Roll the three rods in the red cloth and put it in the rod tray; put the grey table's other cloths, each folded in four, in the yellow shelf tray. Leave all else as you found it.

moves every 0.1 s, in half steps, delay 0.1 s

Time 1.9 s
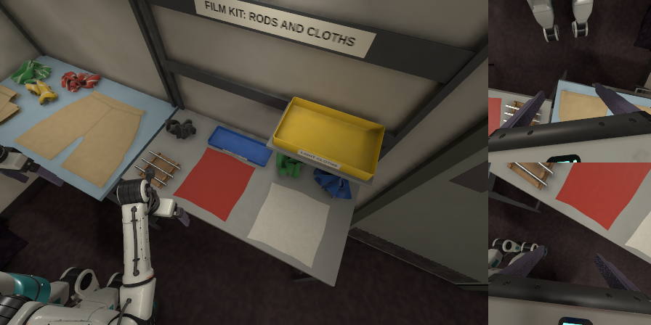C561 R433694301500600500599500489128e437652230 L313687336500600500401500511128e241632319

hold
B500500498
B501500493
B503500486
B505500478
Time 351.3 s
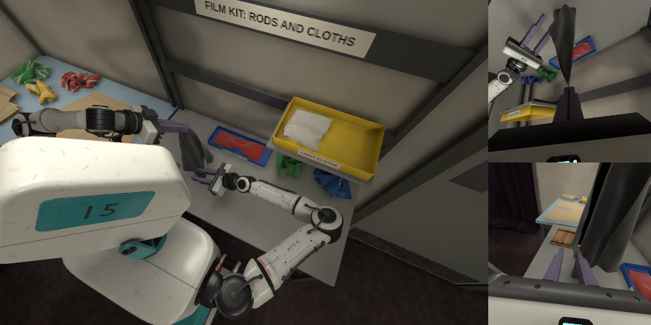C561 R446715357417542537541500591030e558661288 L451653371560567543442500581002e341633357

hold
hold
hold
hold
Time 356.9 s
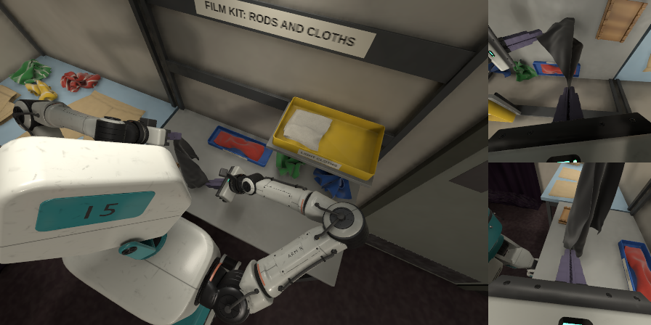C561 R463710343434569531543500591002e557627280 L441660367531579553406516530002e352621358

R524480479493500485500 L484512491487468498500
R523478481493500485500e495470476 L484512491487468498500
R523478481493500485500e496476478 L482512491486468501500
R521476482493502485500e494476479 L484512491486468501500
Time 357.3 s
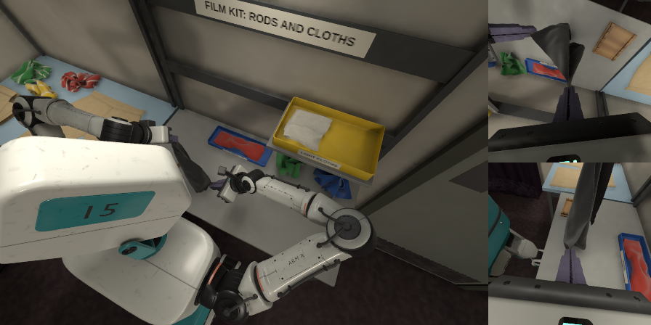C561 R468705338442577527543500590002e556620274 L438662365519584551402519505002e355617358

R521474484493500483500e490472480 L484512491485468499500
R521474484491500484500e486470482 L484512491487468498500
R517472484491500485500e487472484 L484510491487468498500
R515470485493500485500e491480487 L484510491487468498500
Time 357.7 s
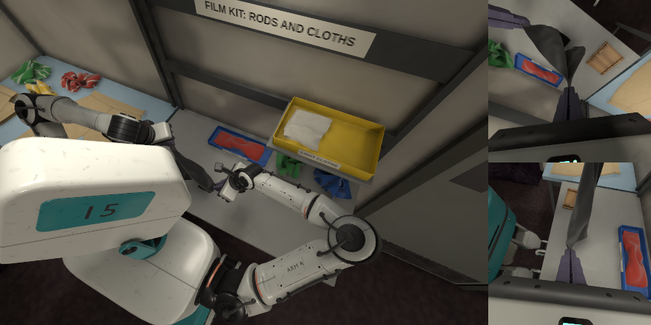C561 R473699334452585523544500590002e554614269 L434665363507589545404519478002e359615358

R516470487493500485500e496488493 L484510491485468499500
R514472489493500485500e493486495 L484512491486468501500
R512472489493500487500e487480495 L486512491488470500500
R510470488493502487500 L486510491489472498500
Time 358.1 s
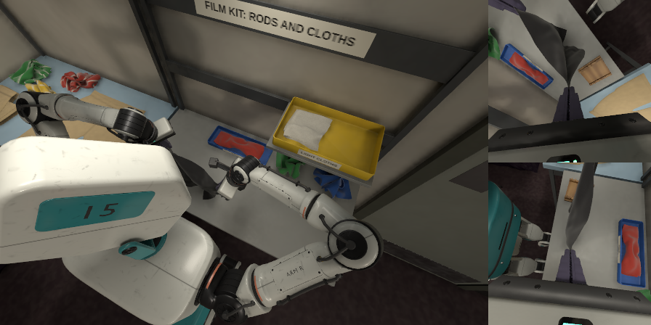C561 R476693332462591518544500590002e552610267 L431667361497593536413516454002e361614358

R508470490493500487500 L488508490489474498500
R509472492493500487500 L488508492490474500500
R507474495494500489500 L489508494490476500500
R507474495494500489500 L489508494489476498500
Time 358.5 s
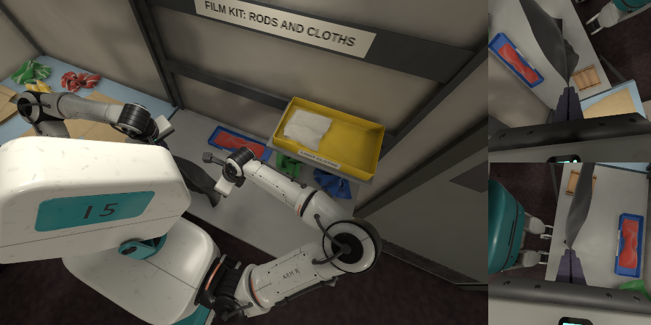C561 R478686329471595514544500590002e548605266 L428669359492596528424512436002e361614358

R505476493494500489500 L488508492489478498500
R503478495496502491500 L491508494492480500500
R501480496496500493500 L493506495494482501500
R501478496496500493500 L493504495494484499500
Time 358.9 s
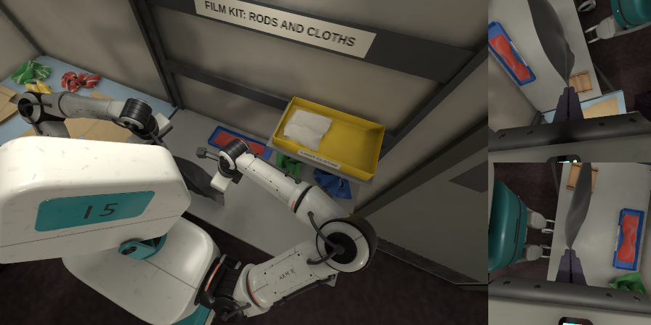C561 R479681328478597511545500589002e544602267 L426671358489597520435508424002e360615359

R502480498496500493500e491496506 L493504495494484499500
R500482498496500493500e496500509 L493504495494484499500e495498497
R502486498497500495500 L495504497494486499500
R502486500497500495500 L495504495494488499500
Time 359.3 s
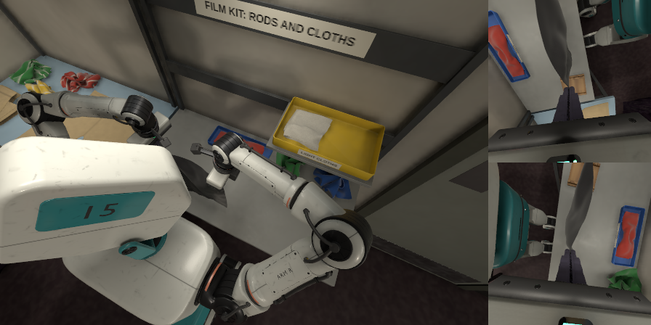C561 R479677328484598508545500590002e542601268 L424672357487598514445504417002e359616359

R500486498497500495500 L495506495496490501500
R498486498497500495500 L495504497496490501500
R500486500499502496500 L495502497496490499500
R500488500499502496500 L496502499496490499500
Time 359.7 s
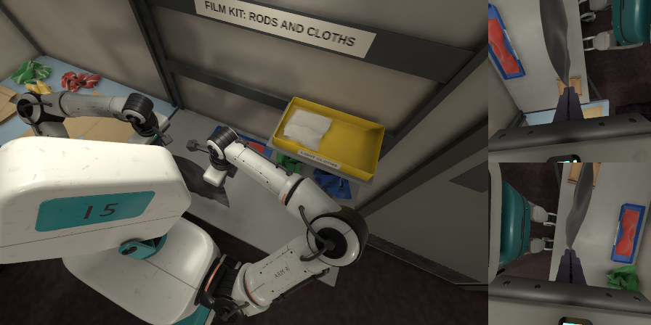C561 R479674327488599506545500589002e540599269 L423673356486599509452501412002e359616359

L496502499
hold
R500500500 L500500500
hold
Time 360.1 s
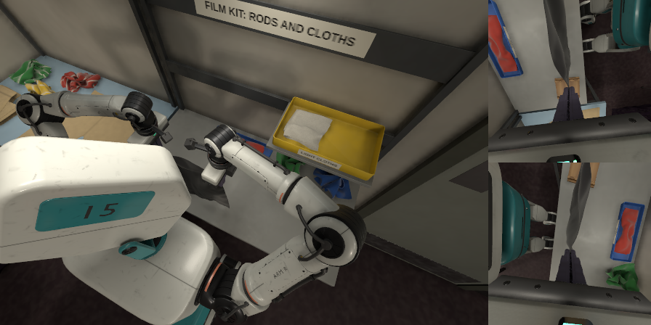C561 R479673327489599506545500589002e539598269 L422673356486599507455500411002e358617359

hold
hold
hold
hold
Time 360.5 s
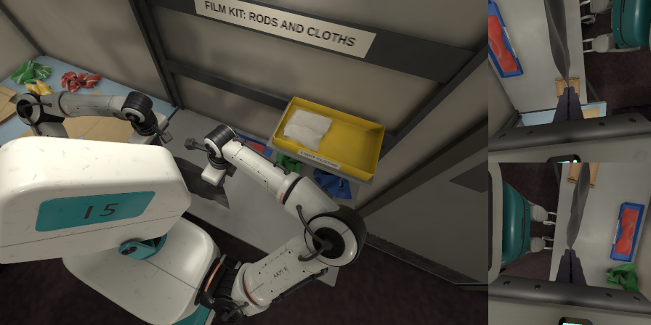C561 R479673327489599506545500589002e539598269 L422673356486599507455500411002e358617359

hold
hold
hold
hold
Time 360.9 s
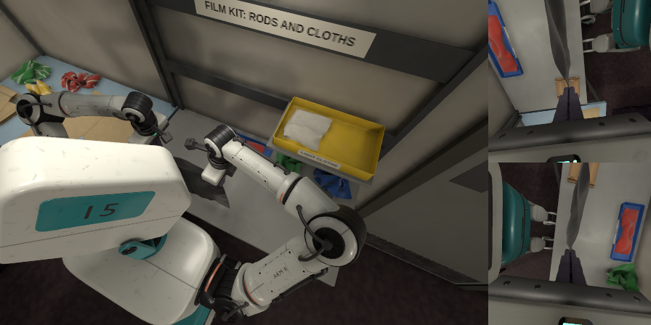C561 R479673327489599506545500589002e539598269 L422673356486599507455500411002e358617359

hold
hold
hold
R500504500 L500504500
R500508502500500498500 L500508502
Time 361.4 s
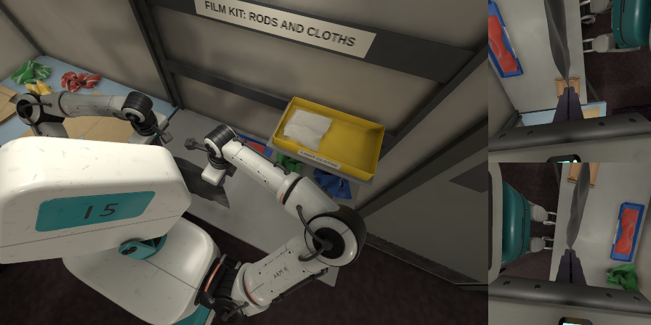C561 R479673327489599506545500589002e539598269 L423673356486599507455500411002e358617359

R500510502 L499510504
R501512504500500498500 L499512504500498498500
R501514504500498498500 L501514504
R501518506499498496500 L502516508502500498500
